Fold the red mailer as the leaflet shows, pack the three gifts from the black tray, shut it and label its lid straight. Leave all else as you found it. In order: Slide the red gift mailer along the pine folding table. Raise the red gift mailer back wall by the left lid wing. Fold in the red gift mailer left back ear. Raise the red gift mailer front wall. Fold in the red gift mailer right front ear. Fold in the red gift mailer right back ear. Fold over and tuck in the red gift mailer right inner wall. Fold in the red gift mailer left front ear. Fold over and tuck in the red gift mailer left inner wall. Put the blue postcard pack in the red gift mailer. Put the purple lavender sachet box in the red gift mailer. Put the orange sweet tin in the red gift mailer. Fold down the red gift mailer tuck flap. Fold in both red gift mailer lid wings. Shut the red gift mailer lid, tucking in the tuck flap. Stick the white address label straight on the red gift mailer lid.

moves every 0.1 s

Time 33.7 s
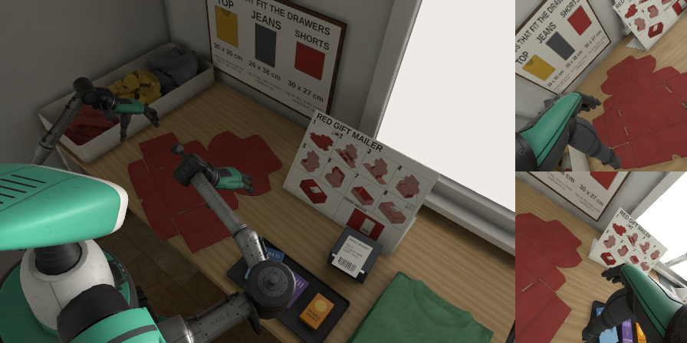C549 R482717417500600500580500561096t515488623i521606624m504606625r487607622l472604602e508679331 L408712478500600499420500440096t515512623i521394624m504394625r487393622l472396602e335713424

hold
R499496500e500488499 L500496500
R499488500e499468497 L499488499e508498500
R499478500501500499500e496452495 L499479499e512494500
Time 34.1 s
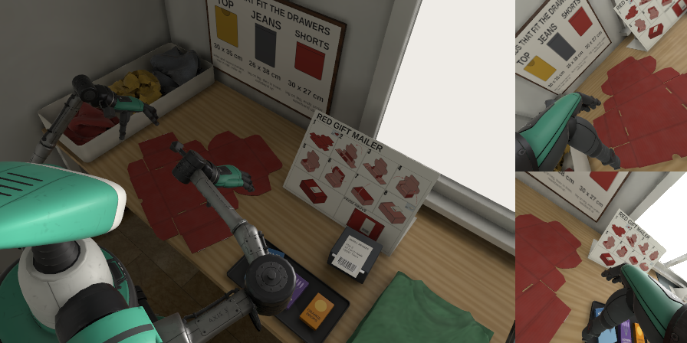C549 R482713417501600500580500561096t515488623i521606624m504606625r487607622l472604602e508674330 L408709478500600499420500440096t515512623i521394624m504394625r487393622l472396602e336713425

R499476499e494450494 L499476499e511489499
R500480499500500500500e494457495 L499480500e507486498
R501488500e495469497 L500489500e507492498
R501497501e497483499 L502497501e506500499
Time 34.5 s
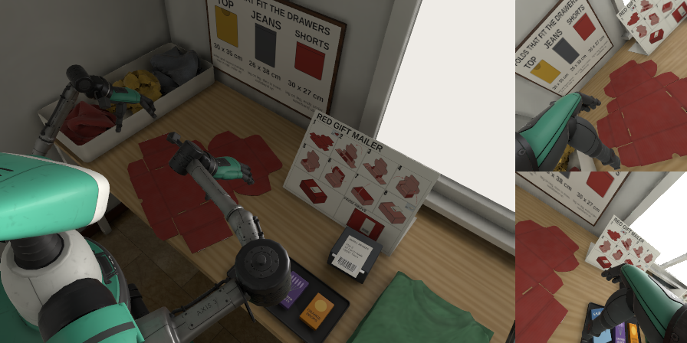C549 R482706417501600500580499561096t515488623i521606624m504606625r487607622l472604602e505656328 L408702477500600499420500440096t515512623i521394624m504394625r487393622l472396602e340708424

Re500495499
hold
hold
hold
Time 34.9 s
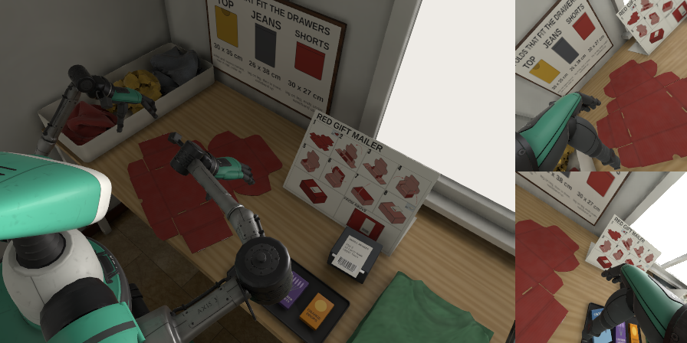C549 R482707417501600500580500561096t515488623i521606624m504606625r487607622l472604602e505655328 L409702478500600499420499440096t515512623i521394624m504394625r487393622l472396602e341709425

L499499499 B499501500
B498505501
B496511503
B493517504
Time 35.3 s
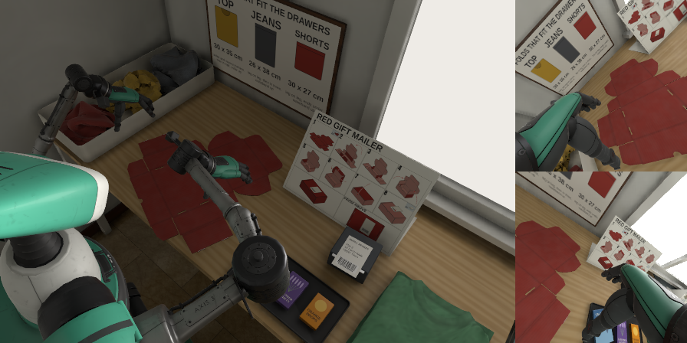C549 R479707419500600500579500561096t515488623i521606624m504606625r487607622l472604602e503655330 L406702479500600500420499439096t515512623i521394624m504394625r487393622l472396602e339709425

B490523505
B488529507
B486535508
B484539509
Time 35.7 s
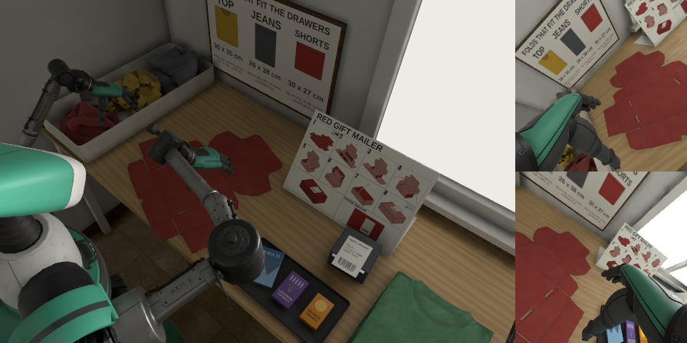C549 R466707427500600500578500562096t515488623i521606624m504606625r487607622l472604602e493655338 L391702486500600499422500438096t515512623i521394624m504394625r487393622l472396602e326709430

B482542510
B481544510
B481546510
B481547511
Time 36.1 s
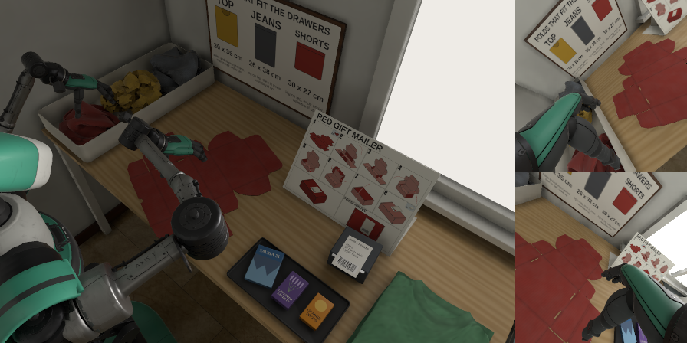C549 R445707439501600500576499565096t515488623i521606624m504606625r487607622l472604602e476655350 L369702495500600499423500436096t515512623i521394624m504394625r487393622l472396602e307709438

B480547511
R500500500 B481545510
B482543510
B484539509
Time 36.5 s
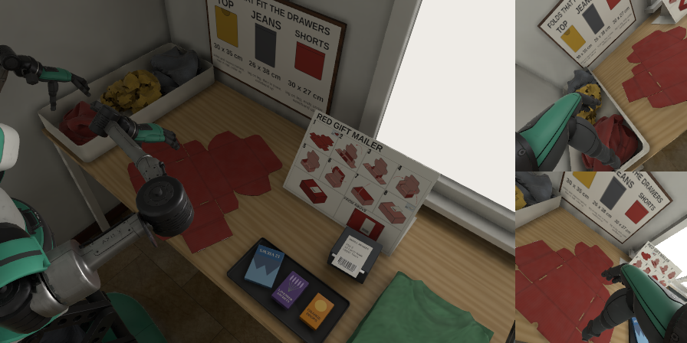C549 R424707450501600500574499567096t515488623i521606624m504606625r487607622l472604602e458655363 L346702505500600499425500433096t515512623i521394624m504394625r487393622l472396602e286709445

B485535508
B488530507
B490525506
B493518504
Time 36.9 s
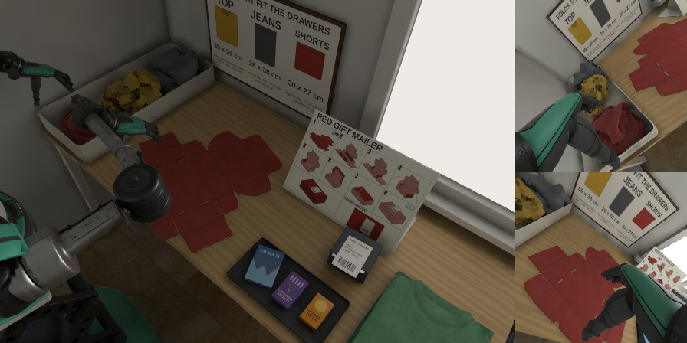C549 R411707457501600500573499568096t515488623i521606624m504606625r487607622l472604602e445655371 L332702510500600499427500432096t515512623i521394624m504394625r487393622l472396602e272709450

B495511503
B498505501
hold
hold
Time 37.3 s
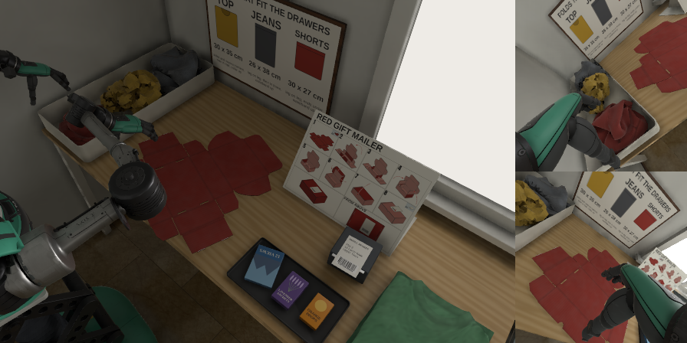C549 R409707458501600500573499569096t515488623i521606624m504606625r487607622l472604602e442655372 L330702510500600499427500432096t515512623i521394624m504394625r487393622l472396602e268709451

hold
hold
hold
hold
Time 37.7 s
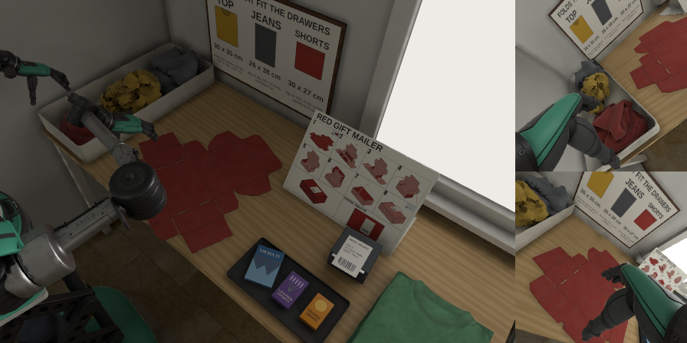C549 R409707458501600500573499569096t515488623i521606624m504606625r487607622l472604602e442655372 L330702511500600499427500432096t515512623i521394624m504394625r487393622l472396602e268709451

hold
hold
R498501500500500501500
R494503500501500505500
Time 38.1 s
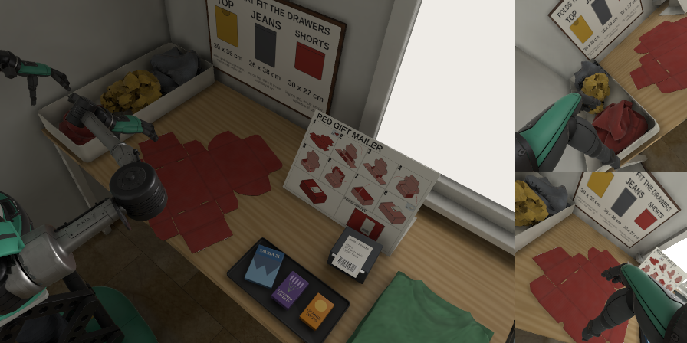C549 R409707458500600500573500569096t515488623i521606624m504606625r487607622l472604602e442655372 L330702511500600499427500432096t515512623i521394624m504394625r487393622l472396602e268709451

R488506500502501510500e503506497
R482510500502502516500e504508496
R475512500502503521500e505511495
R468511500503505527500e505515495
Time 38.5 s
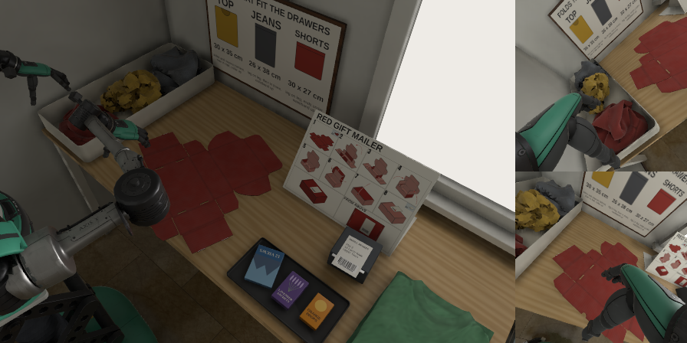C549 R399711458475597503573516566096t515488623i521606624m504606625r487607622l472604602e443658371 L330702511500600499427500432096t515512623i521394624m504394625r487393622l472396602e268709451

R462508500503507533500e506518493
R458504500503509539500e507521491
R456498500502512544500e507524489
R455489501500516549500e507527487
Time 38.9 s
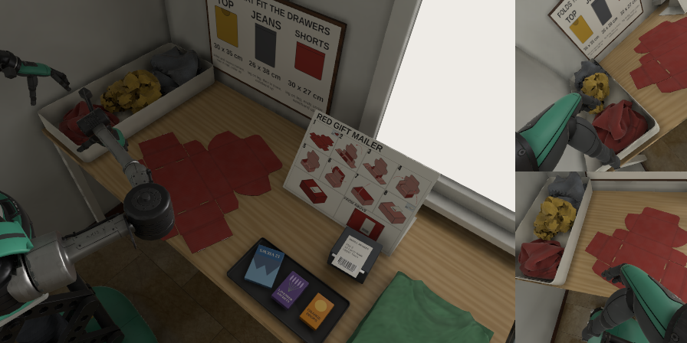C549 R380711459429569513562554557096t515488623i521606624m504606625r487607622l472604602e446667368 L330702511500600499427500432096t515512623i521394624m504394625r487393622l472396602e268709451

R459479503498519553500e506528485
R466470505496521557500e506531483
R479460507493524562500e505532480
R495456510490527565500e504534477
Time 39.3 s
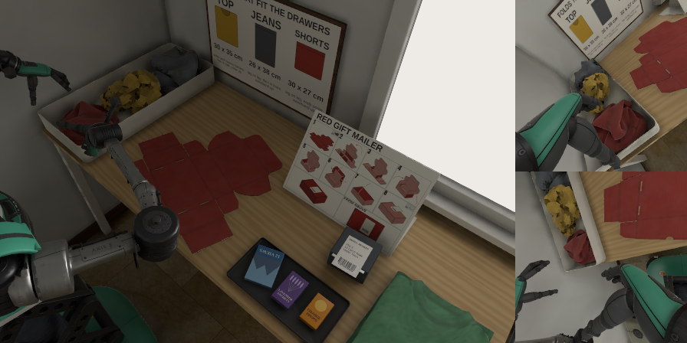C549 R367695462408499538515592537096t515488623i521606624m504606625r487607622l472604602e448678362 L330702511500600499427500432096t515512623i521394624m504394625r487393622l472396602e268709451

R513453514487529568500e502533476
R530455517485529570500e500532477
R544458519484528572500e497530480
R553461521484527574500
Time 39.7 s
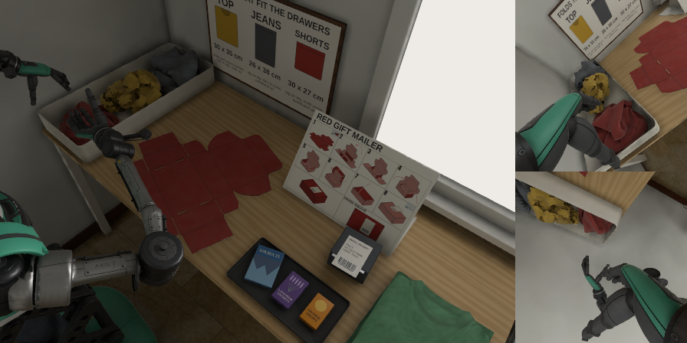C549 R382675471464444575438574526096t515488623i521606624m504606625r487607622l472604602e449690353 L330702511500600499427500432096t515512623i521394624m504394625r487393622l472396602e268709451

R556464521485523575500
R556469519487519576500e490519503
R555476517489517576500e489515508
R554484512492516576500e488513511
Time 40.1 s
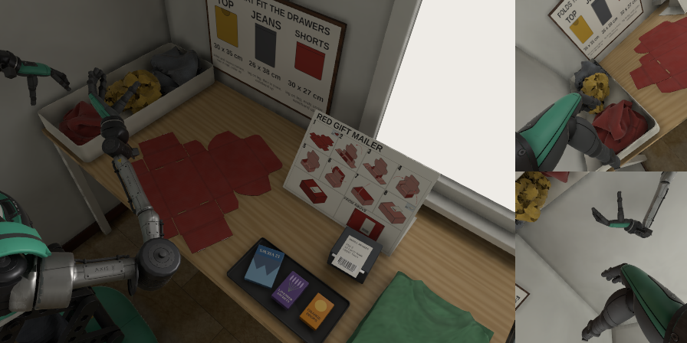C549 R407664479541466584409492541096t515488623i521606624m504606625r487607622l472604602e445697353 L330702511500600499427500432096t515512623i521394624m504394625r487393622l472396602e268709451

R559496507495517574500e487515509
R566508498498520569500e488517505
R574520489498524562500e489518500
R579534478495527556500
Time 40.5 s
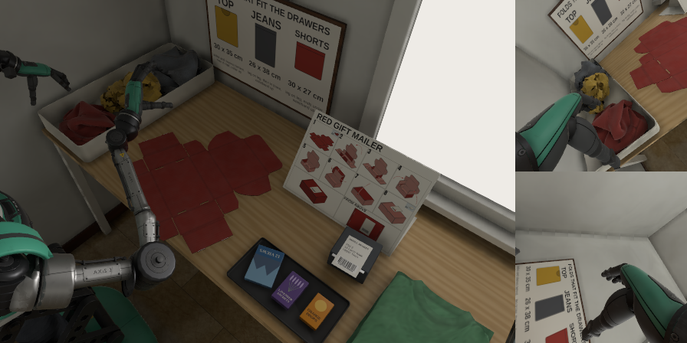C549 R436671477569526567466430563096t515488623i521606624m504606625r487607622l472604602e441703355 L330702511500600499427500432096t515512623i521394624m504394625r487393622l472396602e268709451

R576544468492529551500
R567553459490529546500
R555558453488527542500e489519489
R543559450486524538500e489518489
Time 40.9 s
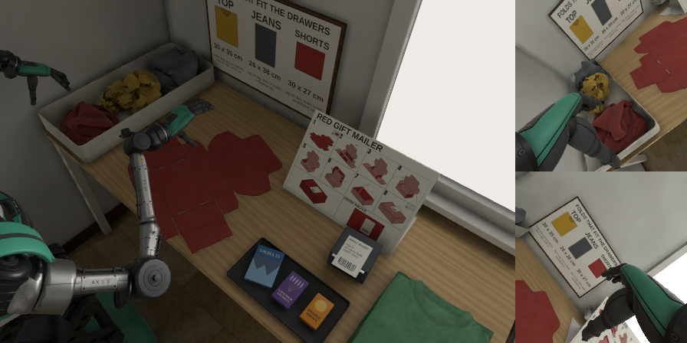C549 R462695459555576534536441573096t515488623i521606624m504606625r487607622l472604602e437710351 L330702511500600499427500432096t515512623i521394624m504394625r487393622l472396602e268709451

R531556448484520535500e490516488
R522552447484517531500e492513488
R514546448485513528500e493512487
R508539452486510524500e494510488
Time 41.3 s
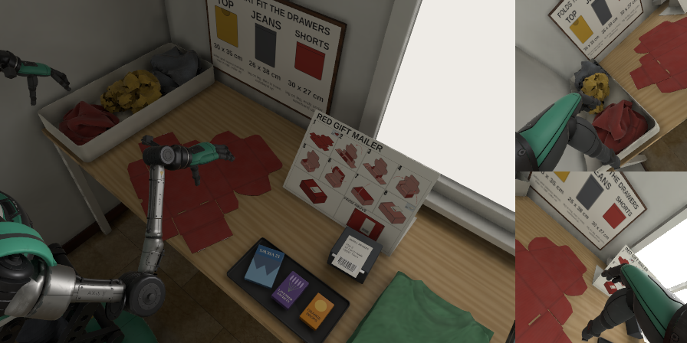C549 R469716438522597507569479570096t515488623i521606624m504606625r487607622l472604602e434717345 L330702511500600499427500432096t515512623i521394624m504394625r487393622l472396602e268709451

R503532457487508521500e494508490
R501525464489506517500e495506492
R499518471492504514500
R498513479494502510500
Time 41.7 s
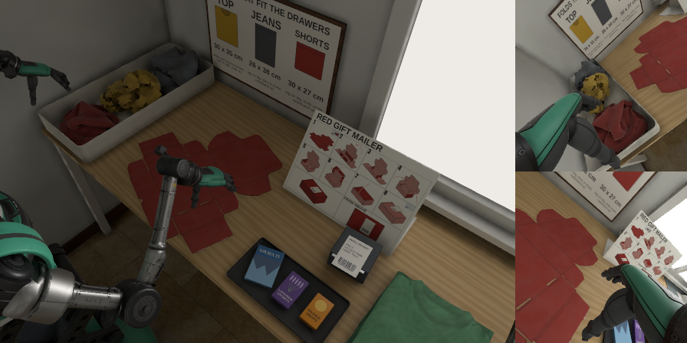C549 R468725423500600493576505565096t515488623i521606624m504606625r487607622l472604602e431720341 L330702511500600499427500432096t515512623i521394624m504394625r487393622l472396602e268709451

R499507487496501506500
R500503494
hold
hold
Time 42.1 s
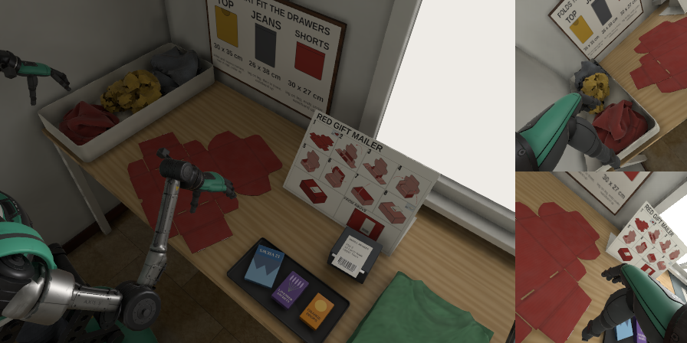C549 R468727421496599490576509565096t515488623i521606624m504606625r487607622l472604602e431720340 L330702511500600499427500432096t515512623i521394624m504394625r487393622l472396602e268709451

R501517501 L519511501500503501500
R502535501 L538522503500506501500
R503546501499501501500 L548528504500507502500
R504545501 L549528503500507501500
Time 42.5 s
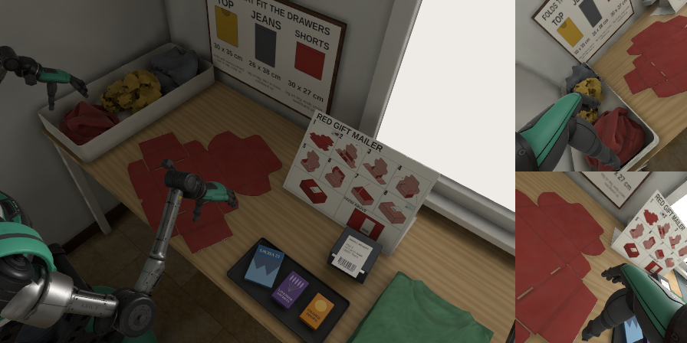C549 R469740421495599489576511564096t515488623i521606624m504606625r487607622l472604602e429723337 L345711512497600499422497438096t515512623i521394624m504394625r487393622l472396602e270707454

R503544502500500500500 L548528503501507501500
R501541501 L548528503501507501500
R500526500 L547528504501507501500e526501515
R500510500 L548528504500507500500
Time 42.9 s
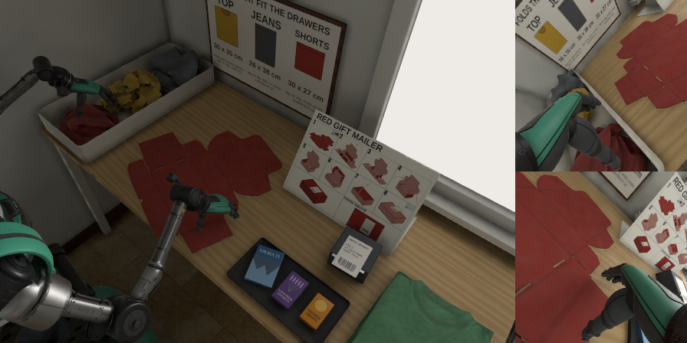C549 R470754422495599489576510564096t515488623i521606624m504606625r487607622l472604602e425726334 L364722514495600499416495446096t515512623i521394624m504394625r487393622l472396602e277705461

L549528504500507500500
L548528503501507501500
L548528503501507501500
L548528503501507501500
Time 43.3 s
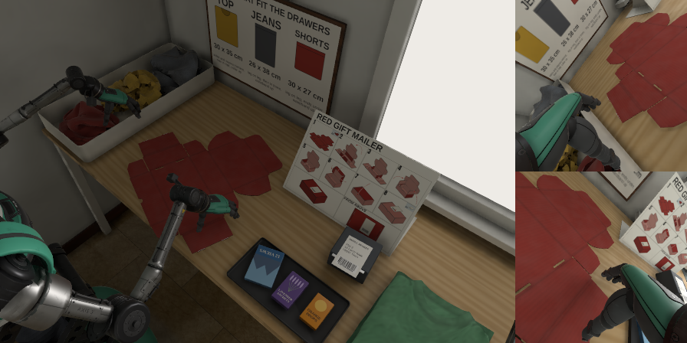C549 R470754422496599489576510564096t515488623i521606624m504606625r487607622l472604602e425726334 L383734515492600500411493455096t515512623i521394624m504394625r487393622l472396602e293708465

L549528504501507500500
L549528503501507501500
L549528503501507501500
L549528503501507501500
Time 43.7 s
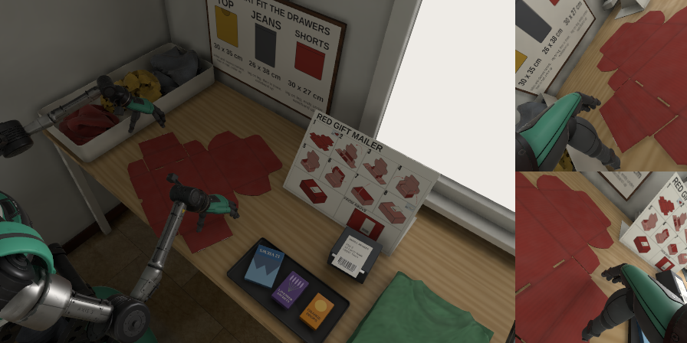C549 R470754422496599489576510564096t515488623i521606624m504606625r487607622l472604602e425726334 L403745517490600501407491464096t515512623i521394624m504394625r487393622l472396602e312710466

L548528504500507501500
L545526503501507501500
L530516501
L512506500
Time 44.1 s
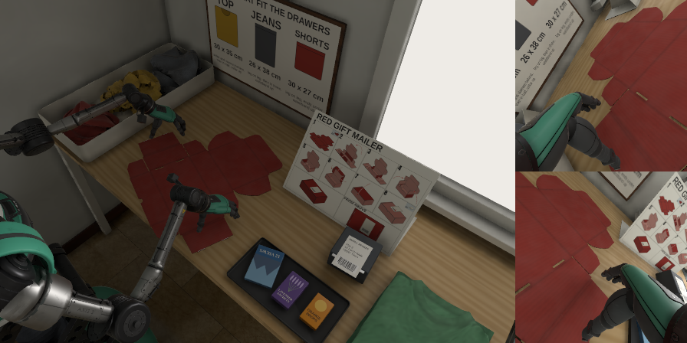C549 R470754422496599489576510564096t515488623i521606624m504606625r487607622l472604602e425726334 L418754518488599502405489471096t515512623i521394624m504394625r487393622l472396602e330707465

hold
hold
hold
hold
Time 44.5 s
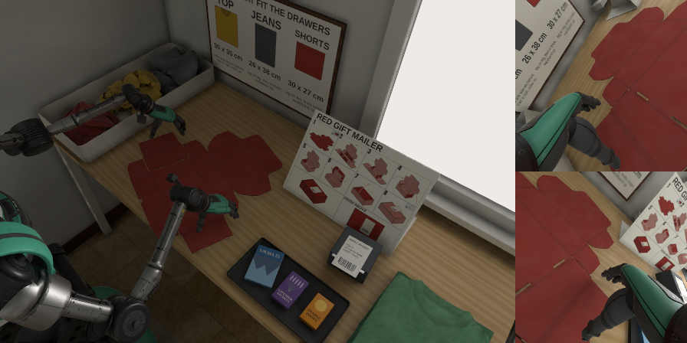C549 R470754422496599489576510564096t515488623i521606624m504606625r487607622l472604602e425726334 L418754518489599502405490471096t515512623i521394624m504394625r487393622l472396602e330707465

R501512501 L501512501
R501523502 L500522503
R501526502 L500525502
R500518501 L500518501
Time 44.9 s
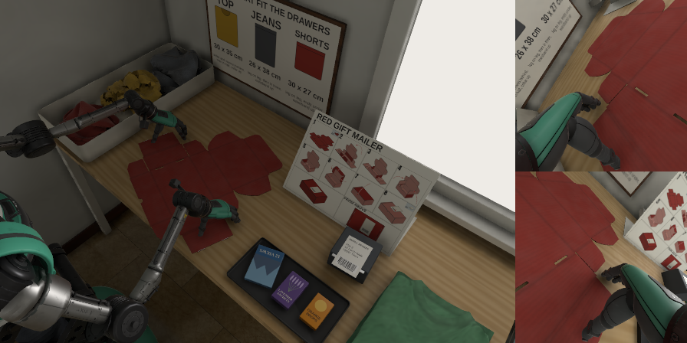C549 R471761423496599490576510564096t515488623i521606624m504605625r487607622l472604602e423727334 L418762519489599502405490471096t515512623i521394624m504394625r487393622l472396602e332708463

R499510500 L500510500
hold
Rm501501501
hold
